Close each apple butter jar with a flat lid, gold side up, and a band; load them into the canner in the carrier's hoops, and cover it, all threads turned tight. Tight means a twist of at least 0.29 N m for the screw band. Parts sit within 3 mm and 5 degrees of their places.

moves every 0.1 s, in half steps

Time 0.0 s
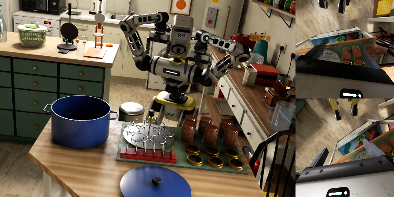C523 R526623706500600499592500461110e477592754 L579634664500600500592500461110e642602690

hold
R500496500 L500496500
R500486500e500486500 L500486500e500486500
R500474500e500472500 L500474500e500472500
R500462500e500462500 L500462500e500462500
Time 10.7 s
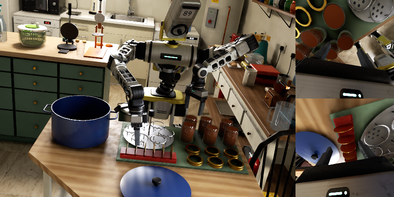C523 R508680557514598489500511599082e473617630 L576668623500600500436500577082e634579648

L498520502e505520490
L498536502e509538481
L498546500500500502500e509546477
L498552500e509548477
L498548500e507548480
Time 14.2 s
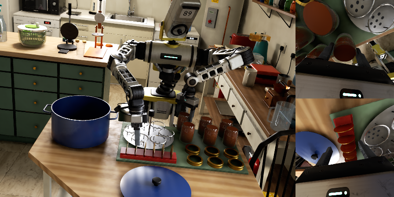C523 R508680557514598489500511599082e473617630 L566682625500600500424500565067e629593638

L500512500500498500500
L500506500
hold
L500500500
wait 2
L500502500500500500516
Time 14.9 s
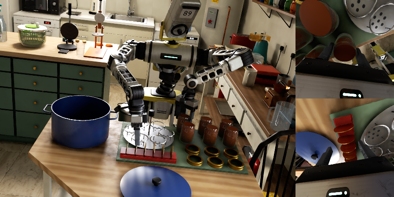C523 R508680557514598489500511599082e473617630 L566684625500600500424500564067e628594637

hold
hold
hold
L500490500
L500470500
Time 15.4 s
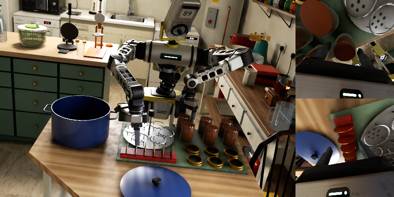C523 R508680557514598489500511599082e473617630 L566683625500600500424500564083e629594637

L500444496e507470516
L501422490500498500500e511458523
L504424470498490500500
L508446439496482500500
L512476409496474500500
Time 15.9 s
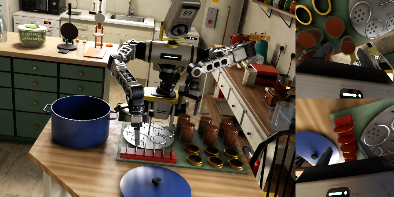C523 R508680557514598489500511599082e473617630 L567666616499600498418501557083e631587642

L515502387496466500500
L518516377494462500500
L518520373492462501500
L518520371492462502500
L518520371492462502500e448536469
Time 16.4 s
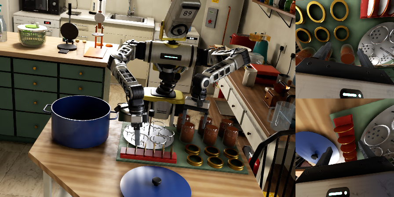C523 R508680557514598489500511599082e473617630 L572670583500600493403501526083e624594635

L516522377492464502500
L515526385492466502500
L512538405492472502500
L508556433494480500500
L504562462496488500500
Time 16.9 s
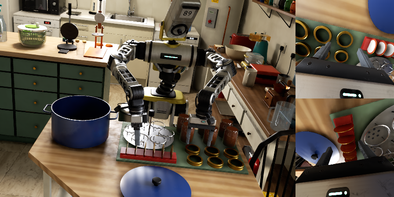C523 R508680557514598489500511599082e473617630 L575680559500599489400500501083e608609628

L501554482
L500536494
hold
L500504500
hold
hold
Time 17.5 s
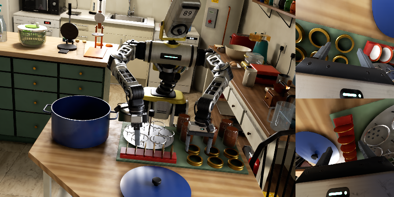C523 R508680557514598489500511599082e473617630 L575687557500599488400500500083e605615627

R498508500 L500508500
R498518500 L500518500
R498532500502500500500 L498530500
R498540502 L498538500
R498544502 L498542500
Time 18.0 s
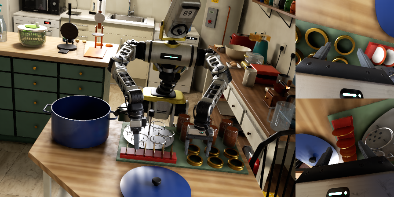C523 R508686557515598490500510599082e474620629 L575692557500599488400500500083e603618627

R498540500 L500540500
R500532500 L500530500
R500520500 L500518498498500500500
R500510500 L500508500
L500502500
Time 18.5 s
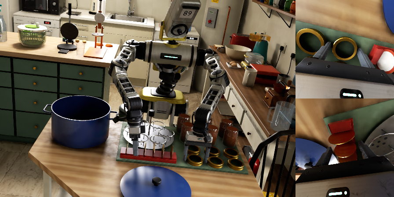C523 R508693557515598490500510599082e476624629 L575699557500599488400500500083e602623627

hold
hold
R500500500500500500481 L498500500500500500481
hold
L500500500
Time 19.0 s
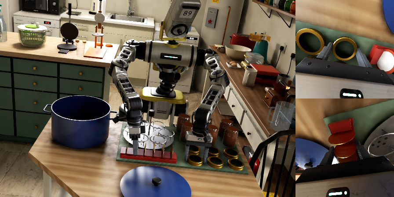C523 R508693557515598490500510599065e476624629 L575699557500599487400500500072e602623627

hold
R500498500
R500496500 L500496500500500500491
R500492500 L500490500
R500476502 L500472500
R500456502 L500450500
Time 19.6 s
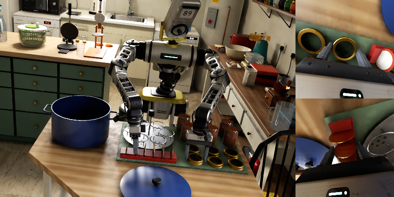C523 R508691557515598490500510599065e475623629 L575697557500599487400500500072e603621627

R500432504 L500424500
R502420508 L500412502
R500428506e486454505 L500422502
R500448506 L500446502
R500474502 L500474500
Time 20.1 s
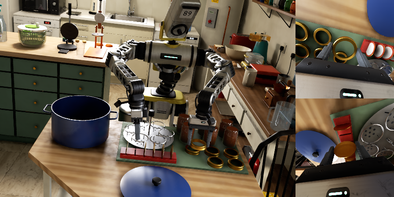C523 R508673559514598489500511599065e471613630 L575678557500599487400500500072e606610628

hold
hold
L500500500
R502500502500498498500 L500498500
R513496509494490496500 L502486502500496500500
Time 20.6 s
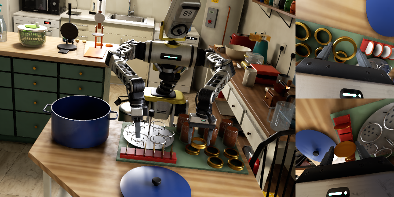C523 R508672559515598490499511599065e471613630 L575677557500599487400500500072e606609628

R523490519486478497500 L502474508500490500500
R542480535474460496500 L506468526502476500500
R557474549464448494500 L511468543502462500500e535450514
R568466558454438497500 L516474561502442502500e545440521
R574460565446432499500 L519484579504424502500
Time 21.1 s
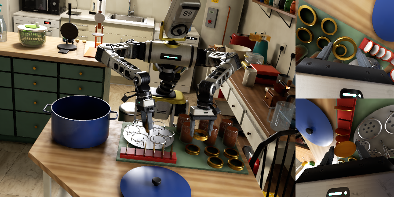C523 R520667568525592471464537586065e456608636 L577669566503599489404500472072e614599631

R577458571442432504500 L522494589504416500500e552456527
R575458573440434508500 L524496591502414498500e552466527
R573466576437438514500 L521494587500416498500e546470527
R573476578435442518500 L519494581500420498500e542480525
R569488582431446522500 L516496563500438498500e533490518
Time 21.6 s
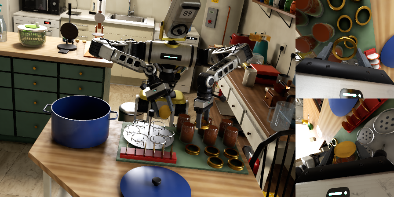C523 R540657588542571444424562521065e449604641 L583668589510599494450500414072e627589638

R567494582429450524500 L511498541500458498500
R563494584426454529500 L505500522500476498500
R562490586424460531500
R560486588426466531500
R557490585428472531500
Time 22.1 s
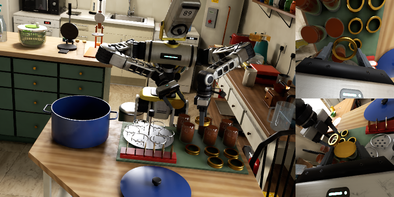C523 R556655611554539425416530455065e461609634 L584667595513599496469500405072e629588640

R550506569441482526500
R543528549459490519500
R534546526477494509500
R525556510
R514548501
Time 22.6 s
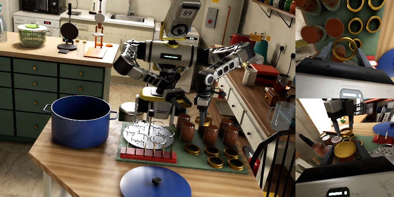C523 R567663623557521421419500441065e483619628 L584667595513599496468500405072e629588640

R508532499
R502516500
R500508500
R500502500500500502500
hold
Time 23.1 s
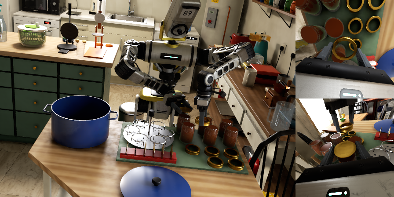C523 R568668623557522421419500441065e484623628 L584667595513599496468500405072e629588640

hold
R500506500
R502514500
R502522502e512512501
R502526502
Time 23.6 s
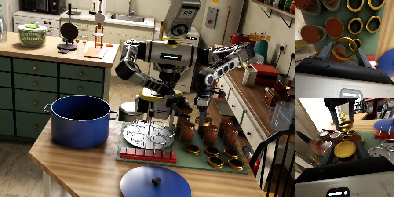C523 R568670623557522421419500441065e486624628 L584667595513599496468500405072e629588640

R502526502
R500522500 L500498500
R500516500
R500510500
hold
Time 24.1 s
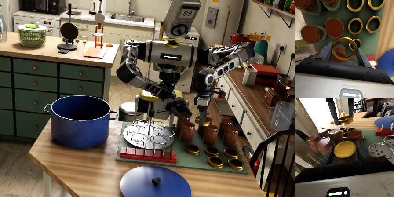C523 R568675623557522421419500441065e487628629 L584667595513599496468500405072e629588640

R500502500
hold
hold
R500502500500500500517
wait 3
R500502500 L498500502
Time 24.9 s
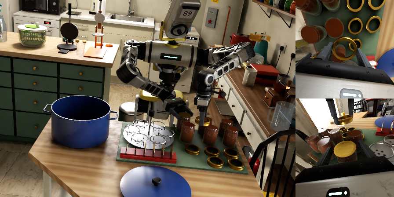C523 R568676623557522421419500441082e487628629 L584667595513599496468500405072e629588640

R500506500 L496500506
R500516500 L487500523
R502528500 L475500546
R502538500 L464498566
R502542500500500498500e495544510 L455498581
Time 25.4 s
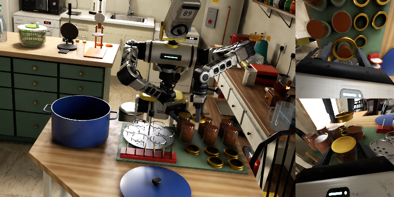C523 R569681623557522421419500442082e488632629 L579667603513599496468500405072e629586641

R500538500e485550513 L449498587
R500528498e485540511 L449498587
R500516500e490522507 L459498575
Re496510504 L471500554
L484500531
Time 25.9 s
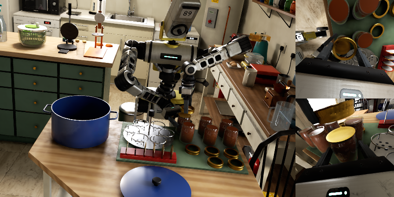C523 R569687623557521421419501442082e485640632 L568667624513599496468500405072e624580642

R500500498 L493500512
hold
R500500500498500500500
hold
hold
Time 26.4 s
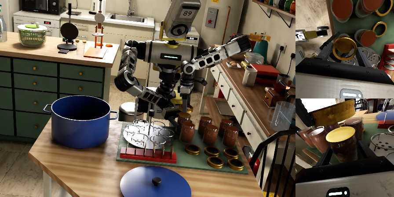C523 R569687623557520421419500442082e485640632 L567667625513599496468500405072e623580642

L502506500
L500514500
L500524500
L500530500500500502500
L500530500
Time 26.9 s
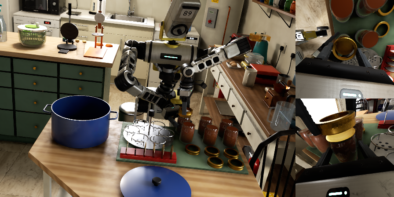C523 R569687623557520421419500442082e485640632 L567671625512599496468500405072e622582640

L500526500
L498522500
L500520500
L502516500
L502516500
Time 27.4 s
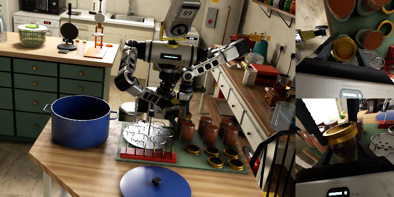C523 R569687623557520421419500442082e485640632 L567676625511599496468499405073e622584639

hold
hold
hold
L500502502
L500498502
L500488502
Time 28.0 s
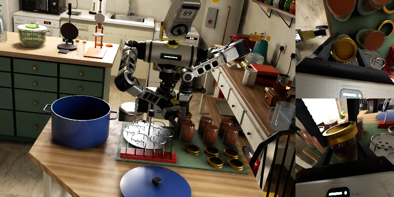C523 R569687623557520421419500442082e485640632 L567677625512599496468500405072e621585638

L500478500
L500470500e503480512
L500470500
L500474500
L500482500
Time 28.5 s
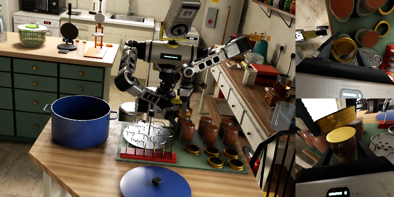C523 R569687623557520421419500442082e485640632 L567670625512599496468500405072e623581641

L500490500
hold
hold
hold
L500504498498500494500
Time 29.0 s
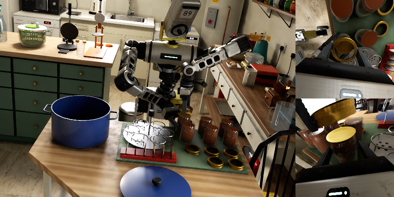C523 R569687623557520421419500442082e485640632 L567669625512599496468500405072e623580641

L502510498497500490500
L500518500495500484500
L500524500493500480500
L502526500493500480500
L502524500495500488500
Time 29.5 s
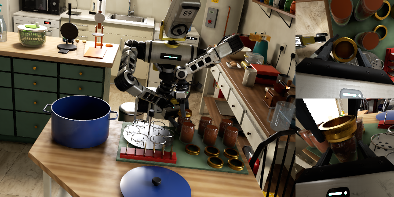C523 R569687623557520421419500442082e485640632 L567674625527596491468500405072e612580638

L500522500498500494500
L500520500
L500516500
L500510500
hold
hold
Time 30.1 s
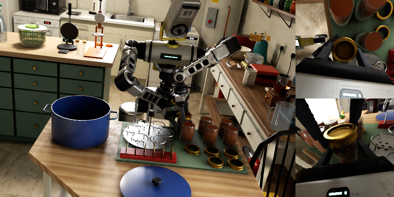C523 R569687623557520421419500442082e485640632 L567678625528595491468500405072e609582637

L500506500
hold
L500508500
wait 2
R500500498500500500479 L500508500500518502500
L500508500500538502500
L498508498500566500500
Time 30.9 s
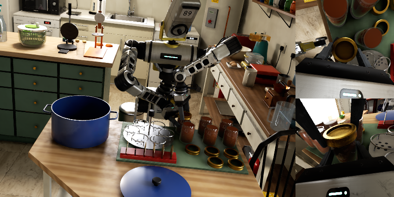C523 R569687623557520420419500442067e485640632 L567678625526595486452500412072e610582637

L498508498500590500500
R502500500502500500493 L498508498500606502500e533494512
R502500500502500500504 L496508498502612502500e541492515
L496508500502614500500e555506513
L496508500502614500500e581534509
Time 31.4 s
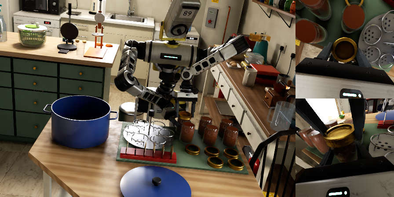C523 R569687623557521420419500442067e485640632 L567678624503595470400500491072e620581640

L496508500502614500500e591552510
L498508502500610500500e577536519
L498508502500604500500
L498508502500596498500
L498508502500592498500
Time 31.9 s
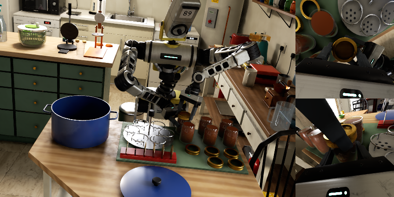C523 R569687623557521420419500442067e485640632 L566678624478595480434500575072e638588645

L498508502500590498500e530532506
L500508502500590498500e538560502
L500508502500594500500e538582498
L500508502500598500500e524580493
L502508502500602500500e501556486
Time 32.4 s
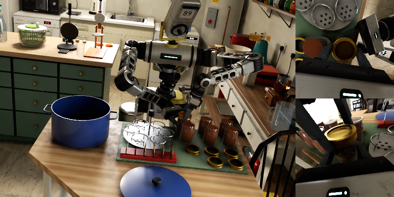C523 R569687623557521420419500442067e485640632 L565678625471596504513500599072e646602646

L502508502498608500500
L502508502498614500500
L502508502498616500500
L504508502498614500500
L504508500500614500500e448506467
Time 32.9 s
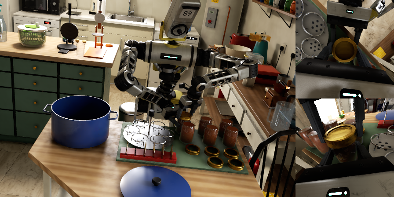C523 R569687623557521420419500442067e485640632 L566678626488596527591500541072e639608639

L504508500500616500500
L504508500498616500500
L504508498498616500500
L504508498500614500500e453498481
L502508498500612500500
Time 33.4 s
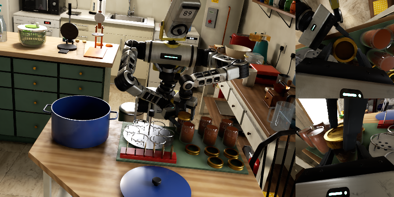C523 R569687623557521420419500442067e485640632 L567679626517596524582500442072e626609633

L502508496500608500500
L500508496500592500500
L500508498500566500500
L500508498500540500500
L498508500500518500500
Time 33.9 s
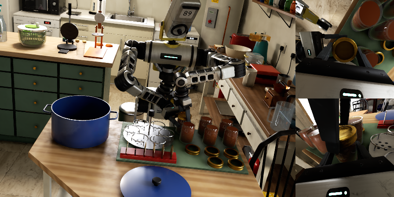C523 R569687623557521420418500442067e485641632 L568679625528595510533500406072e621608631

L498508500
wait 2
L498508500500500502510
L498508500498494502509
L498508500492478502500
L498508500486456503500e508494503
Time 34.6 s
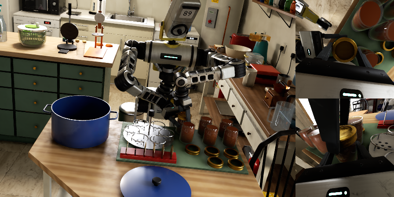C523 R569687623557520420419500442067e485641632 L567679626527596510539499408072e621608631

L498506498478430503500
L500500498474408504500
L500498500472398506500
L498498500474394508500
L498498500478392507500e523492511
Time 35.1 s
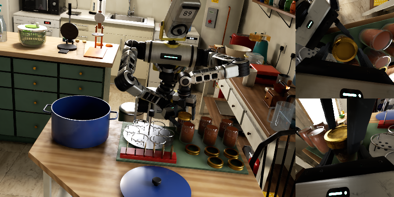C523 R569687623557521420419500442067e485640632 L567680625516598506593487466081e627606633

L498498498481392509500
L500498498485390509500
L500498500487390511500e523496513
L498498500491390511500
L498498500493392512500
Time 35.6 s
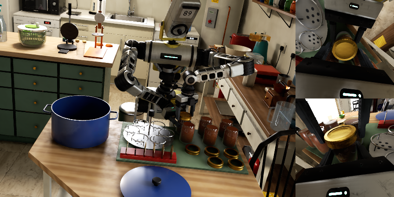C523 R569687623557521420419500442067e485640632 L567679625503600502579496562081e633605636

L498498498495392512500
L500498500499392514500e523500515
L500498500501396514500
L500498500503404514500
L498500498503426512500
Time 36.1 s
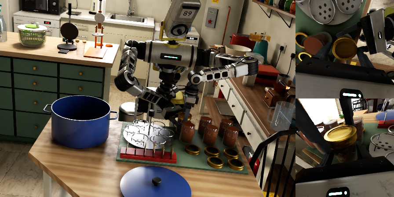C523 R569687623557521420419500442067e485640632 L566678625491600498495502600081e640606640

L498500498502450508500
L500500500500476504500
L500500500500492500500
hold
L500500500
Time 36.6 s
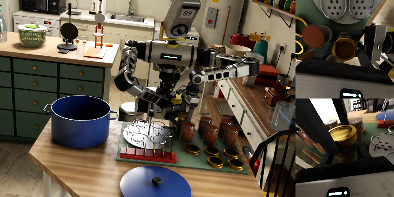C523 R569687623557521421419500442067e485640632 L566678625488599496472500596081e641606641

L500500500500502500482
hold
hold
hold
hold
L500500500500510500500
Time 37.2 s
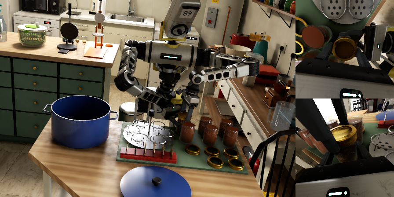C523 R569687623557521420419500442067e485640632 L566678625488599497473500596071e641606641

L500500500500524500500e498494500
L500500500500550500500
L500500500500576500500
L500502500500596500500
L500502500500608500500
